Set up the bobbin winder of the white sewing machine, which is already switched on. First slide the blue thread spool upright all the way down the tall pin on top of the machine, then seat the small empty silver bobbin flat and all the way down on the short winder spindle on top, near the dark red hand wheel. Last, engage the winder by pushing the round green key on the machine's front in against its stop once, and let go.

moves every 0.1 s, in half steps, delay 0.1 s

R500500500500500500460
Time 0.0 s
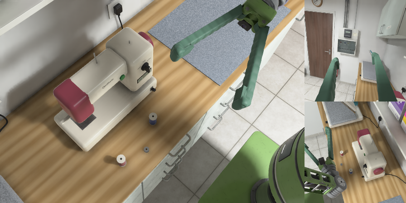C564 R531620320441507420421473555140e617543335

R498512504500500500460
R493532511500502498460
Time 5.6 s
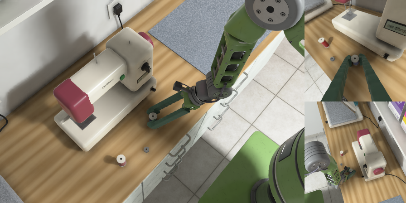C564 R506756358437578497496500600030e566595355

hold
R498488500
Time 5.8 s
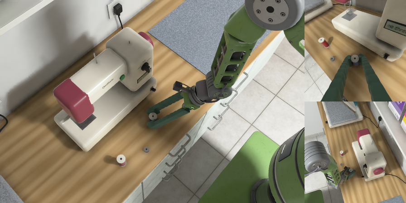C564 R506756358437578497496500600030e566595355

R494466503
R492440503
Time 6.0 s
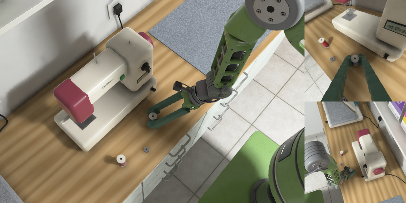C564 R506755358437577497496500600029e566595355

R489416505
R487402508
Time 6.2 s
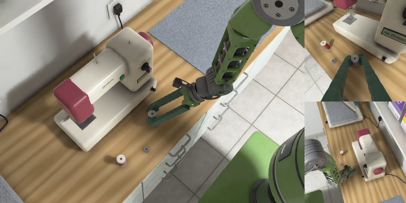C564 R505750359437577497496500600029e568589353

R487396508
R485394508
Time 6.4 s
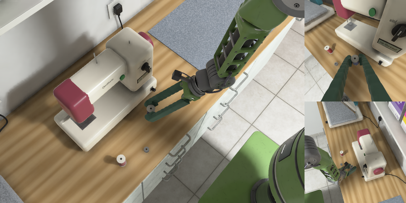C564 R503737359437577498496500600029e572579349

R483394508
R483394508500498500500
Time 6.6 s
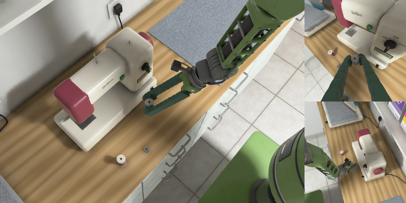C564 R502725360437578498496500600029e578570345

R483394508
R483394508
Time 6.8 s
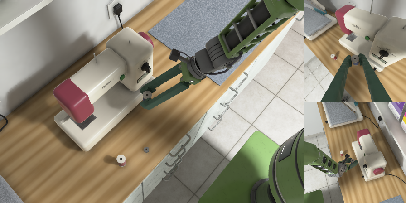C564 R500714361437578498496500600029e584561340

R483394508
R483396510498498498500
